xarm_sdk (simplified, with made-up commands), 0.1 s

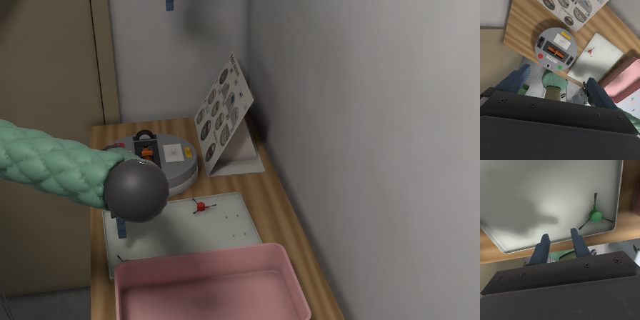R 502 -235 854, 0 0 -100, -31 -95 0, 41. L 795 84 1348, 0 0 -100, 0 -100 0, 110. Camera 50 -1668 1921, 43 75 -50, 87 -50 0
right.set_servo_cartesian([501.8, -235.4, 853.6, -179.9, 0.3, -17.9])
right.set_gripper_position(318)
left.set_servo_cartesian([795.4, 83.6, 1348.1, -179.8, 0.1, 0.0])
left.set_gripper_position(850)

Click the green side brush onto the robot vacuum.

right.set_servo_cartesian([488.6, -282.6, 842.2, -180.1, 0.3, -17.9])
left.set_servo_cartesian([795.6, 84.0, 1347.7, -179.8, 0.1, 0.0])
